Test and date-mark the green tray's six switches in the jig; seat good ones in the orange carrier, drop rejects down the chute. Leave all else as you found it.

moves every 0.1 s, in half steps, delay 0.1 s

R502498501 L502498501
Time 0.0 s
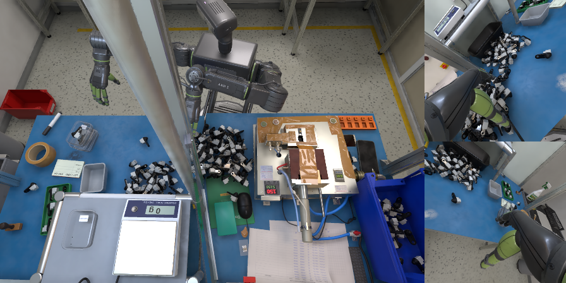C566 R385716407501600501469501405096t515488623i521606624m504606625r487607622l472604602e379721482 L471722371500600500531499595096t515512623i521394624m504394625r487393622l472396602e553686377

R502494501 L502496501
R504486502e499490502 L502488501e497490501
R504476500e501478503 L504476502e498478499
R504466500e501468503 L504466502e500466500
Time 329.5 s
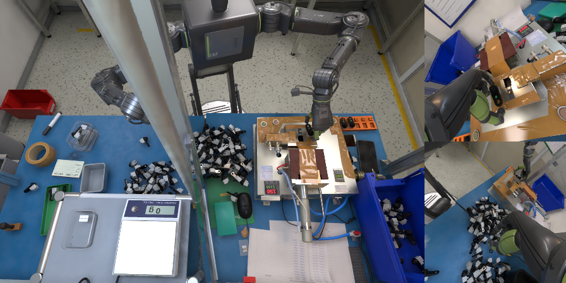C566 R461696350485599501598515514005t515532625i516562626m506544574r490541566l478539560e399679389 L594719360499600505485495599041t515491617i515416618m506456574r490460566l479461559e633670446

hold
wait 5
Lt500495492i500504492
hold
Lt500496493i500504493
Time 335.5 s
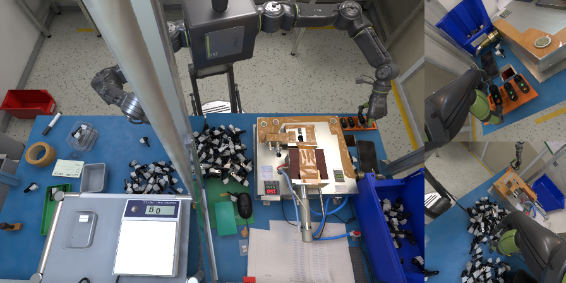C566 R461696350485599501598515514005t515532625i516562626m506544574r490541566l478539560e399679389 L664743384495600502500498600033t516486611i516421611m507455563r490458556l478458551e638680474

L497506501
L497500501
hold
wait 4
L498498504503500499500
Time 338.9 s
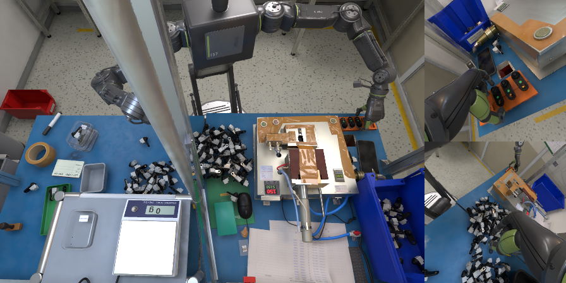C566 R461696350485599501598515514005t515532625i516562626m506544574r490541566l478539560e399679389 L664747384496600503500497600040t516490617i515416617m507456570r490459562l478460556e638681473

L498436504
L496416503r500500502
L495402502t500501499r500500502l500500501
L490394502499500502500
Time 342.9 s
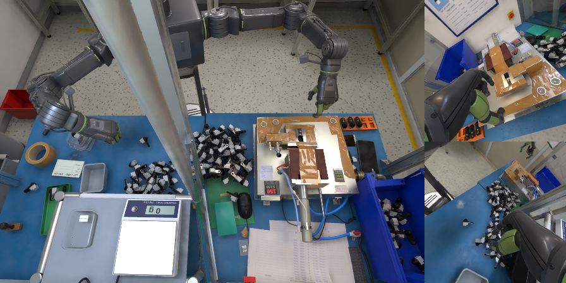C566 R398696339485599501598515514005t515532625i516562626m506544574r490541566l478539560e335679379 L586702372490600500494500600040t516491616i515415617m507457574r490460566l479461559e575674467

B519442499
B519444500
B517447500
B516453500
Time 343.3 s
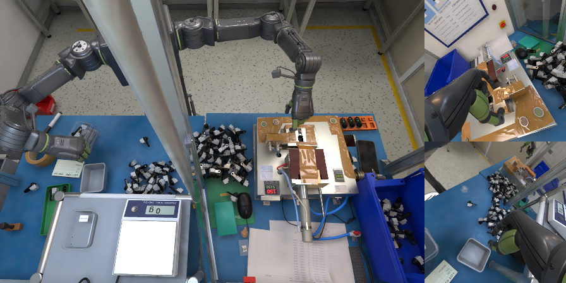C566 R378696327485599501598515514005t515532625i516562626m506544574r490541566l478539560e318679368 L566702359491600500494499600040t516491616i515415617m507457574r490460566l479461559e558675456

B513461500
B509472500
B505484500
hold
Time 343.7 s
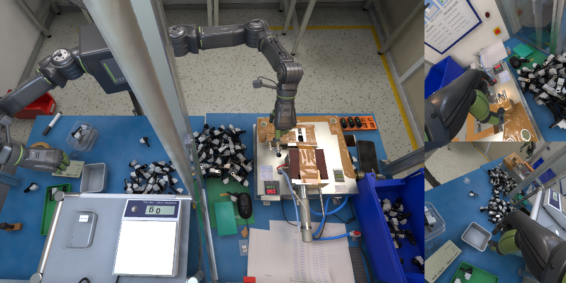C566 R363696318485599502598514514005t515532625i516562626m506544574r490541566l478539560e302679359 L552702350491600500494499600040t516491616i515415617m507457574r490460566l479461559e542675446

hold
hold
hold
hold
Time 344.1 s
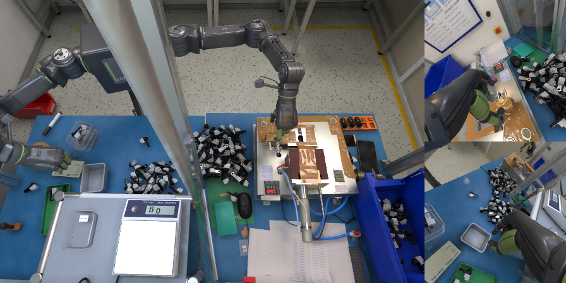C566 R365695319485599501598515515005t515532625i516562626m506544574r490541566l478539560e301679358 L554703352490600500493499600040t516491616i515415617m507457574r490460566l479461559e541675446

hold
hold
hold
hold
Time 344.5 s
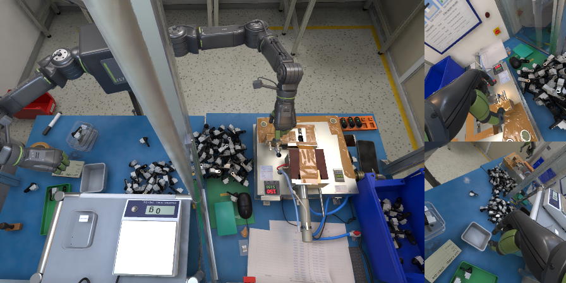C566 R364696318485599501598515514005t515532625i516562626m506544574r490541566l478539560e301679358 L552702351491600500494499600040t516491616i515415617m507457574r490460566l479461559e541675446

R486512493
R469530481
R455546469
R447556463
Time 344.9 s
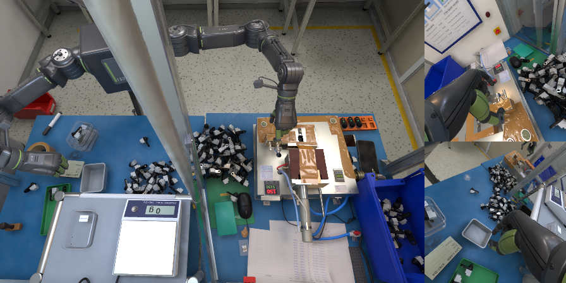C566 R360700315485599501598515514005t515532625i516562626m506544574r490541566l478539560e300680359 L553702351490600500493499600040t516491616i515415617m507457574r490460566l479461559e541675446

R442562459
R441562458
R440562460
R441562458499498502500
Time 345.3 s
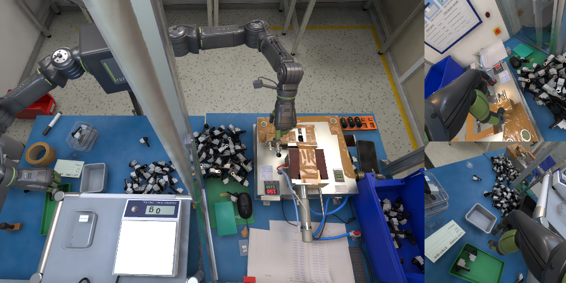C566 R347714306485599502598514514005t515532625i516562626m506544574r490541566l478539560e298684361 L553702351490600500493499600040t516491616i515415617m507457574r490460566l479461559e541675446

R442560459
R447556463
R455548469
R463538475
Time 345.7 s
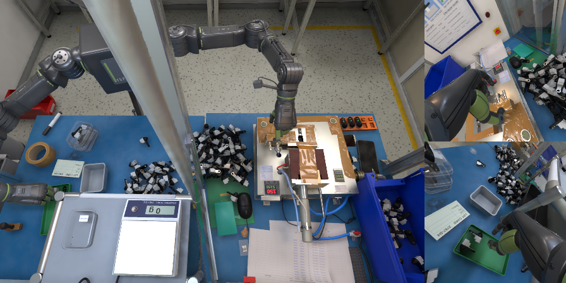C566 R335727297485599502598515515005t515532625i516562626m506544574r490541566l478539560e300688360 L553702351490600500493499600040t516491616i515415617m507457574r490460566l479461559e541675446

R473526482
R483518489
R491508496
hold
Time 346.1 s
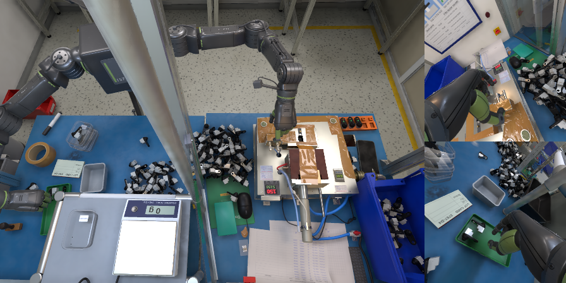C566 R330733294485599501598515515005t515532625i516562626m506544574r490541566l478539560e302689358 L553702351490600500493499600040t516491616i515415617m507457574r490460566l479461559e541675446

hold
hold
R499498502
hold
R497498501
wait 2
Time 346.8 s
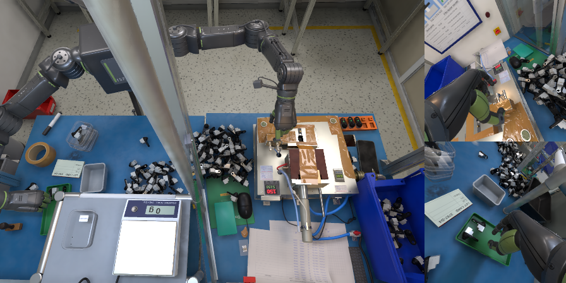C566 R330733293485599501598515515005t515532625i516562626m506544574r490541566l478539560e302689358 L553702351490600500493499600040t516491616i515415617m507457574r490460566l479461559e541675446

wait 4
R492512516498500504500e485498513
R486528529497502507500e469502532
R480540537495504511500e465508536
R480544537497502512500e469506536
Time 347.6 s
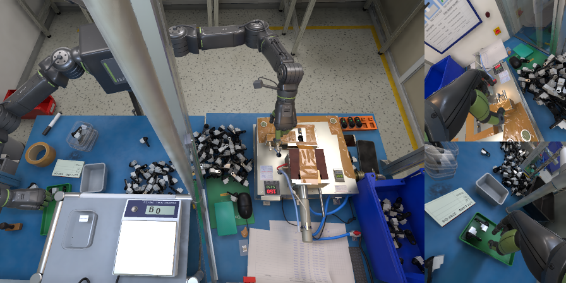C566 R328737297481598500597519514005t515532625i516562626m506544574r490541566l478539560e297690364 L553702351490600500494499600040t516491616i515415617m507457574r490460566l479461559e541675446

R486542524497500507500
R493538510
R497532505
R499522502
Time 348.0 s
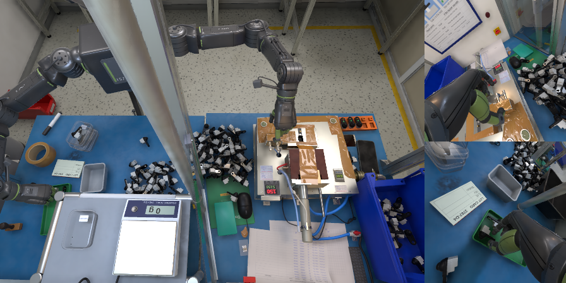C566 R325747301476597498596524513005t515532625i516562626m506544574r490541566l478539560e294692367 L553702351490600500493499600040t516491616i515415617m507457574r490460566l479461559e541674446

R499510502500500500500
hold
hold
Ri499502500
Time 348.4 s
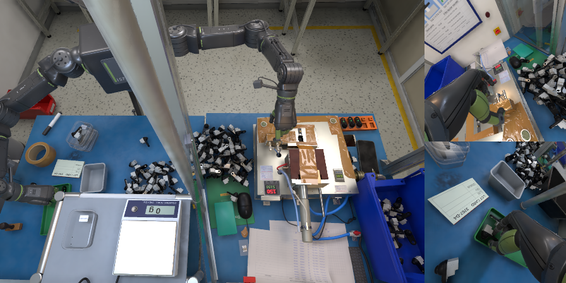C566 R325749302476597498596524513004t515533625i516560626m506544574r490541566l478539560e294692367 L553702351490600500493499600040t516491616i515415617m507457574r490460566l479461559e541674446

Rt500501500i499500500
Rt500505500i501495500
hold
Rt500505500i501495500
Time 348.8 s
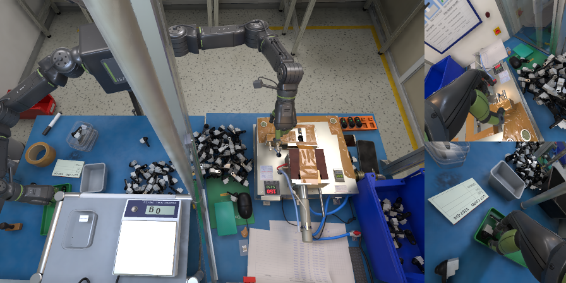C566 R325749302476597498596524513002t515534625i516559626m506544574r490541566l478539560e294692367 L553702351490600500493499600040t516491616i515415617m507457574r490460566l479461559e541675446

Rt500505500i500496500
Rt500504498i500496498m500500499r500500499
Rt500507497i501492497m500500497r500500497l501501497
hold
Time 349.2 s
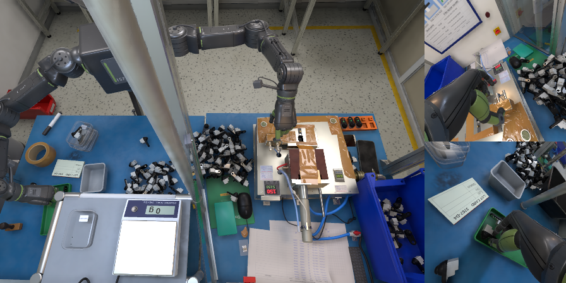C566 R325749302476597498596524513000t515537625i516556626m506544574r490541566l478539560e294692367 L553702351490600500493499600040t516491616i515415617m507457574r490460566l479461559e541674446

Rt501508498i502491498m500500497r500500497
R499492502m500500497r500500497l501500498
R501480503m500500497l500500498
R501466503m500500497r500500497l500500498
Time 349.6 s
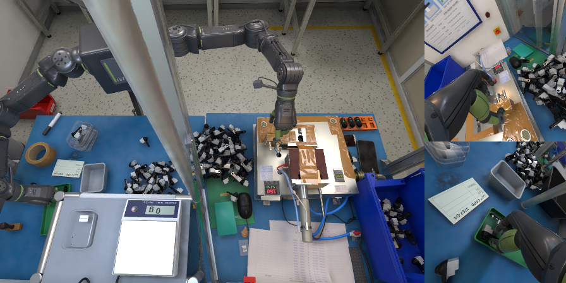C566 R325749302476597498596524513000t515538624i517555626m506544570r490541562l479540557e294692367 L553702351490600500493499600040t516491616i515415617m507457574r490460566l479461559e541675446

R501458503m500500497l500500498
R500454500m500500497r500501497l500501498
R500454500
R501460503
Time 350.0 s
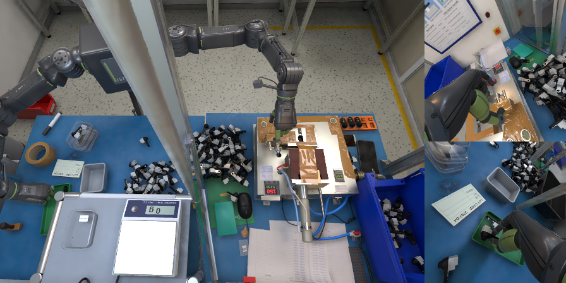C566 R325741301476597498596524513000t515538624i517555626m506544567r490541559l478540554e294690367 L553702351490600500493499600040t516491616i515415617m507457574r490460566l479461559e541675446

R501470503m500501499r500501499l500501499
R499482502
hold
hold
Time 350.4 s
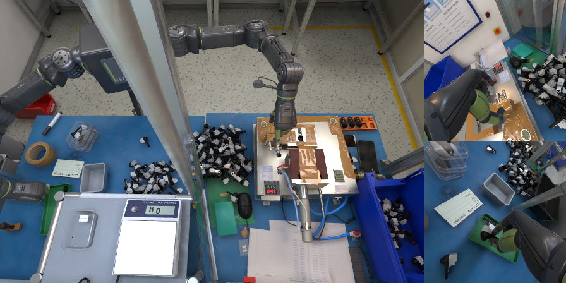C566 R325734301476597498596524513000t515538624i517555626m506545565r490542558l478541552e294688367 L553702351490600500493499600040t516491616i515415617m507457574r490460566l479461559e541675446

hold
hold
R502478514501506498500
R505456527502514496500
R513440533501524494500
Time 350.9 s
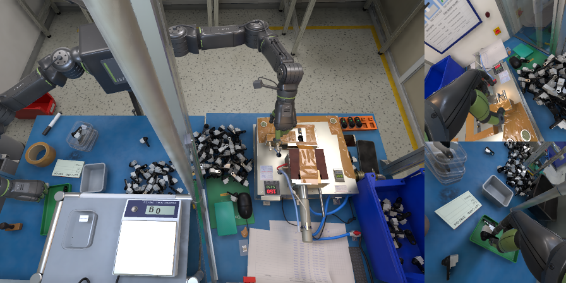C566 R326730304477597500597523508000t515538624i517555626m506545565r490542558l478541552e292687369 L553702351490600500494499600040t516491616i515415617m507457574r490460566l479461559e541675446

R525434535502530492500
R537438529503532490500
R546450520503534490500
R550456516503536490500
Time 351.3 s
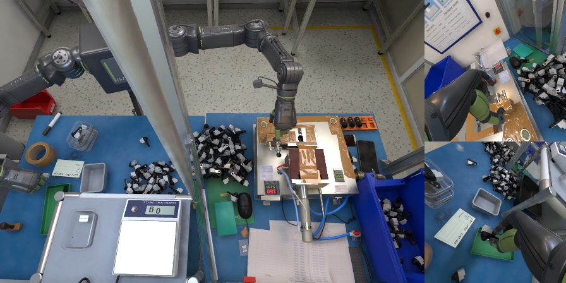C566 R333718309483598505598517488000t515538624i517555626m506545565r490542558l478541552e289684373 L553702351490600500493499600040t516491616i515415617m507457574r490460566l479461559e541675446

R553458515503536490500t502507498
R552460516503534488500e496486505
R552460516503534488500
R552464516503536490500
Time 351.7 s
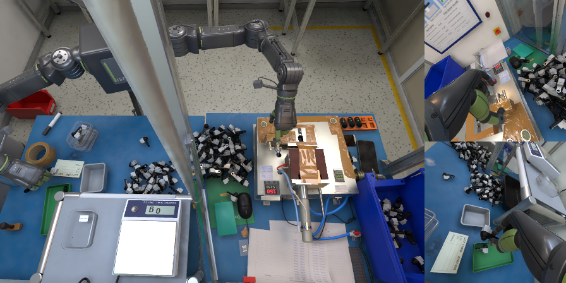C566 R346708313494599511591510460000t516538624i517555626m506545565r490542558l478541552e288681374 L553702351490600500493499600040t516491616i515415617m507457574r490460566l479461559e541674446

R552470516503536490500
R552472516503536490500
R554474517503534490500
R554478517503534488500
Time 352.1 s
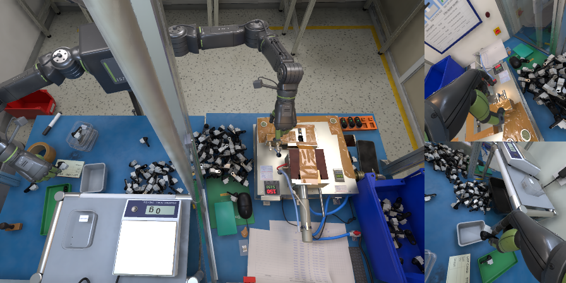C566 R357703316502599513580506440000t516538624i517555626m506545565r490542558l478541552e288681374 L553702351490600500493499600040t516491616i515415617m507457574r490460566l479461559e541674446

R554480517503536488500
R554482517503536490500
R554484517503534490500
R556486518503534488500
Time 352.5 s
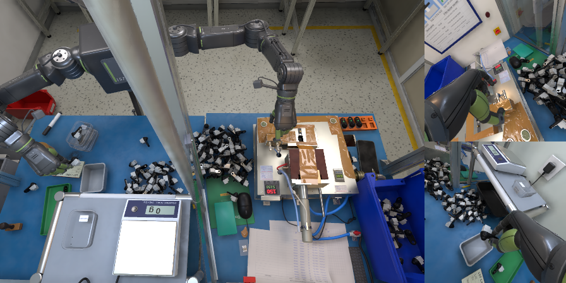C566 R370699319513598513562502421000t516538624i517555626m506545565r490542558l478541552e289680372 L553702351490600500493499600040t516491616i515415617m507457574r490460566l479461559e541674446

R554488517503534488500
R551488518503534490500
R549490517503532490500e526492468
R544492515502528492500e526490470
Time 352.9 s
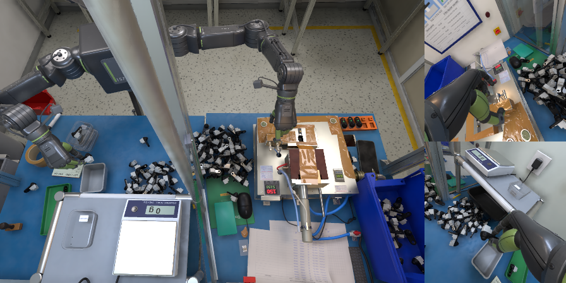C566 R382697322523597510540500408000t516538624i517555626m506545565r490542558l478541552e294680366 L553702351490600500493499600040t516491616i515415617m507457574r490460566l479461559e541674446

R536494513501524494500
R524494510503518495500 L497496501
R514496507502512496500
R506498505
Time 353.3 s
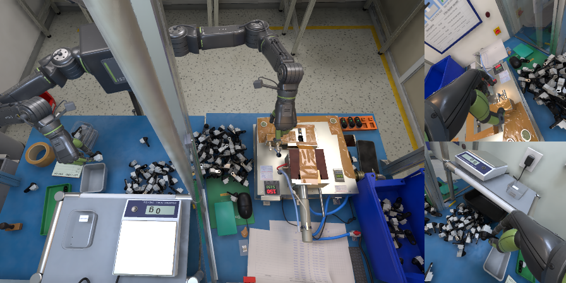C566 R390696324529596507524500403000t516538624i517555626m506545565r490542558l478541552e299678360 L553702351490600500493499600040t516491616i515415617m507457574r490460566l479461559e541675445

hold
hold
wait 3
R495498502
hold
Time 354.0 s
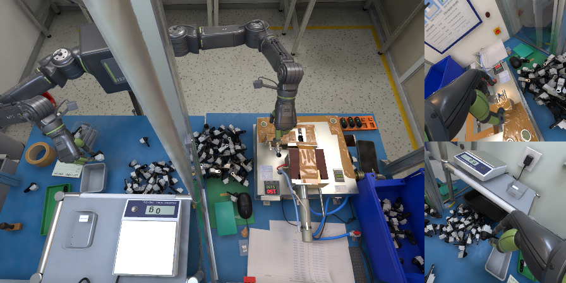C566 R390696324529596507524500403000t516538624i517555626m506545565r490542558l478541552e300678359 L553702351490600500493499600040t516491616i515415617m507457574r490460566l479461559e541675445

hold
hold
B499503500
B498511500
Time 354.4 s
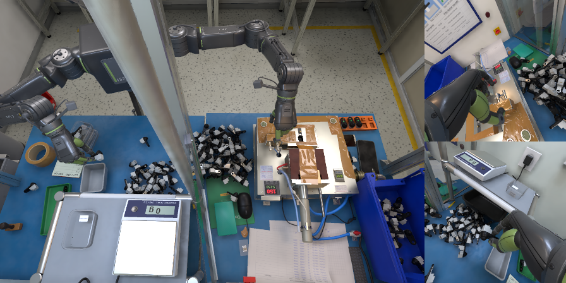C566 R390696324529596507524500403000t516538624i517555626m506545565r490542558l478541552e299678360 L553702351490600500493499600040t516491616i515415617m507457574r490460566l479461559e541675445

R501498503 B495522500
B492533499
B490543499
B489550500
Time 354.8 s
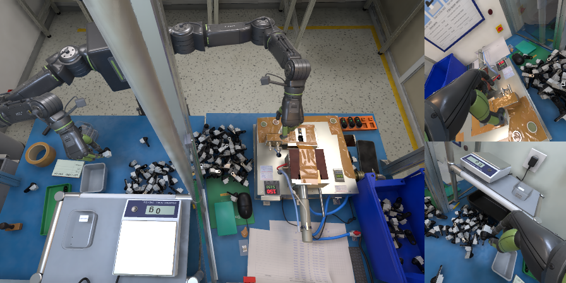C566 R399696329529595507524500403000t516538624i517555626m506545565r490542558l478541552e307678363 L561702355491600500494499600040t516491616i515415617m507457574r490460566l479461559e549675449

B488553500
B488553499
B489552499
B490548500
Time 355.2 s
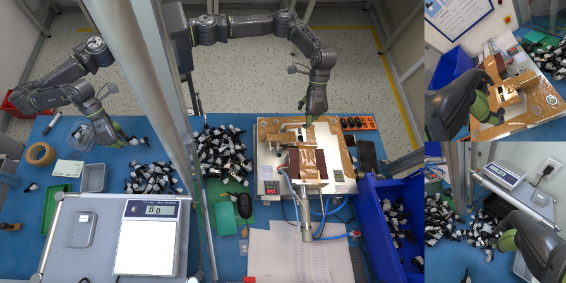C566 R424696341529596507523500403000t516538624i517555626m506545565r490542558l478541552e333678377 L587702367490600500494499600040t516491616i515415617m507457574r490460566l479461559e575675462

B491540500
B493532500
B495521500
B498510500
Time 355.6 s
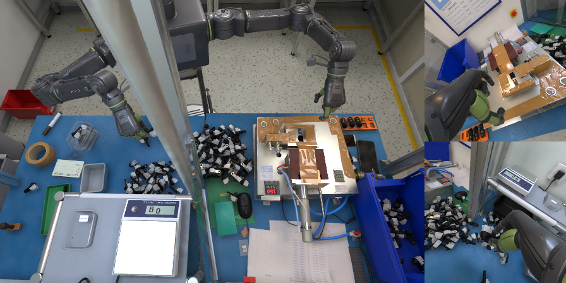C566 R437696348528596507523500403000t516538624i517555626m506545565r490542558l478541552e345679383 L600703374490600500494499600040t516491616i515415617m507457574r490460566l479461559e586674467

B500506500
B501513500
B502526499
B503537499
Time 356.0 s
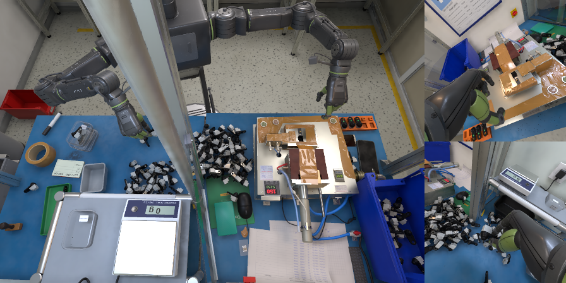C566 R440696348530595507523500403000t516538624i517555626m506545565r490542558l478541552e353679384 L603701374492600500494499600040t516491616i515415617m507457574r490460566l479461559e594674469

B503546500
B503551500
B503553499
B503551499
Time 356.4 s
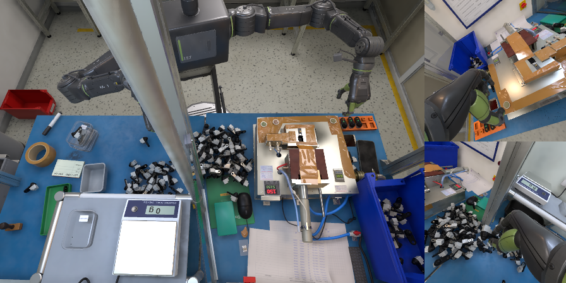C566 R462696352528596507523500403000t516538624i517555626m506545565r490542558l478541552e369678386 L625703378490600500494499600040t516491616i515415617m507457574r490460566l479461559e610675472

B503547500
B503541500
B502532500
B501521500
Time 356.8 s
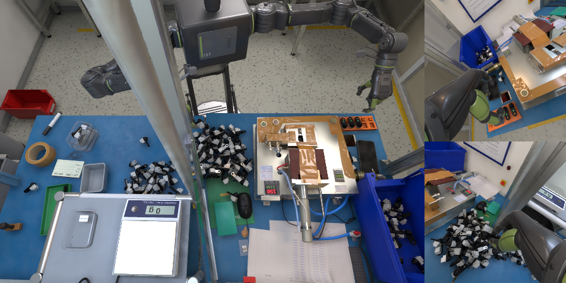C566 R483696356528596507523500403000t516538624i517555626m506545565r490542558l478541552e391679392 L646703381490600500494499600040t516491616i515415617m507457574r490460566l479461559e634674476

B501510500
hold
hold
hold
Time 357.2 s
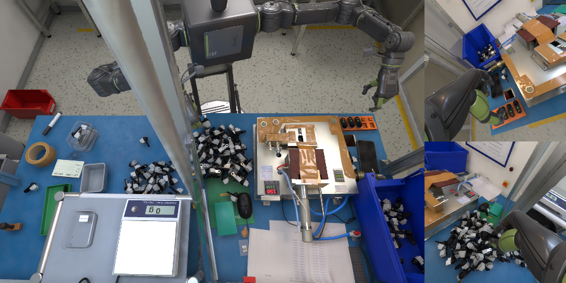C566 R484696356529596507523500403000t516538624i517555626m506545565r490542558l478541552e394679393 L647702381490600500494499600040t516491616i515415617m507457574r490460566l479461559e636674476

hold
hold
hold
hold
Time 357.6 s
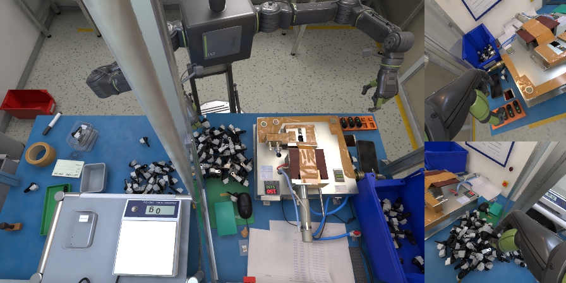C566 R485696356529596507523500403000t516538624i517555626m506545565r490542558l478541552e394678392 L647702381490600500494499600040t516491616i515415617m507457574r490460566l479461559e636675476

hold
hold
R512498503507506499500 L474486498499496502500
R530498508515512496500 L453478495497492505500
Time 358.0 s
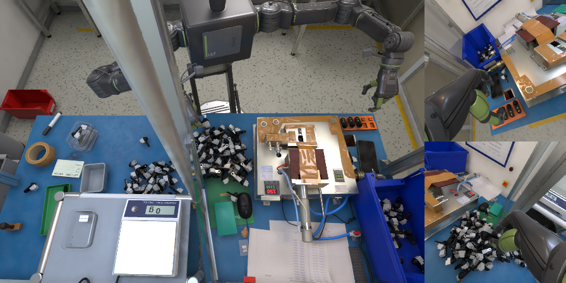C566 R485696356529596507522501403000t516538624i517555626m506545565r490542558l478541552e394678392 L647702381490600500494499600040t516491616i515415617m507457574r490460566l479461559e636675476

R543498508521516494500 L435470493497490507500
R553496510525520494500 L422466491496488509500
R557496510528522493500 L410464489494488508500
R559498511528522493500 L402466490494486508500
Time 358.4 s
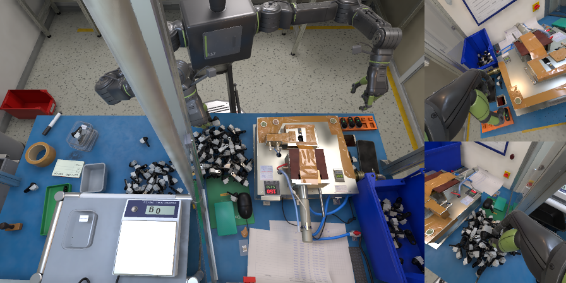C566 R496695358534592519510516402000t516538624i517555626m506545565r490542558l478541552e404677384 L632696379485599496485501599040t516491616i515415617m507457574r490460566l479461559e636674477

R558498513529522494500 L401468489495486511500
R558496513529522492500 L401472489495486511500
R558498513529522492500 L399474489495486511500
R558498513529522494500 L397478488495484511500e499484466
